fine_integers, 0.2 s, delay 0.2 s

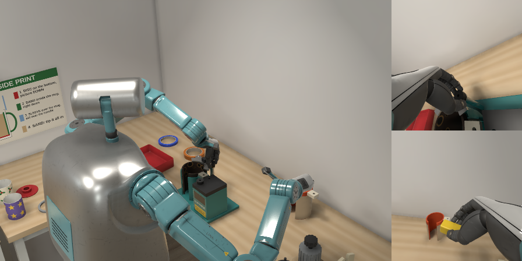R 537 -302 242, 29 58 -76, 95 -25 17, 19, tips 15 29 124, 21 63 125, 4 63 125. L 518 111 160, 0 -1 -100, -89 -46 0, 20, tips 14 -28 124, 24 -63 126, 6 -63 125. Base. Camera -464 -1164 1172, 51 72 -47, 80 -60 -5
53711,-30155,24216,-20947,-17166,-9144,1881,1541,2884,12420,2091,6269,12535,388,6262,12536,51767,11115,16049,26814,-16240,41,1969,1413,-2845,12434,2376,-6286,12553,577,-6341,12476,0,0,0

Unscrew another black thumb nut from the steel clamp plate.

53749,-30116,24202,-20936,-17163,-9144,387,1592,4483,11926,2005,5336,12214,466,5631,12321,51801,11154,16018,29198,-11633,28,2228,1377,-2705,12440,2379,-6480,12573,576,-6440,12478,2,-10,1
